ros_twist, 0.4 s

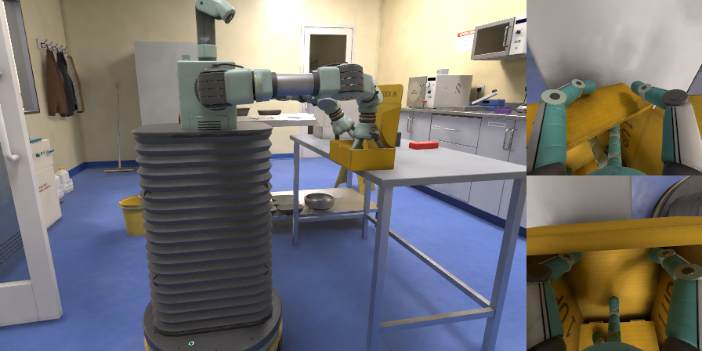R 588 -37 817, -1 1 -100, -80 60 1, 106, tips 0 -61 146, 53 30 147, -53 30 147. L 633 134 845, 54 -4 -84, 73 52 45, 67, tips 0 36 147, 33 -19 146, -44 -25 146. Base. Camera 9 -1133 1071, 17 95 -25, 98 -17 -1

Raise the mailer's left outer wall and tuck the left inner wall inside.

right_twist: {linear: {x: 0.000, y: 0.000, z: 0.000}, angular: {x: 0.00, y: 0.00, z: 0.00}}
right_gripper: {position: 0.090}
right_thumb: {thumb_x: 0.000, thumb_y: 0.000, thumb_z: 0.000}
right_index: {index_x: 0.000, index_y: 0.000, index_z: 0.000}
right_middle: {middle_x: 0.000, middle_y: 0.000, middle_z: 0.000}
left_twist: {linear: {x: 0.003, y: 0.000, z: -0.009}, angular: {x: 0.00, y: 0.00, z: 0.00}}
left_gripper: {position: 0.044}
left_thumb: {thumb_x: 0.000, thumb_y: -0.028, thumb_z: 0.000}
left_index: {index_x: -0.028, index_y: 0.016, index_z: 0.000}
left_middle: {middle_x: -0.003, middle_y: 0.000, middle_z: -0.001}
cmd_vel: {linear: {x: 0.000, y: 0.000}, angular: {z: 0.000}}
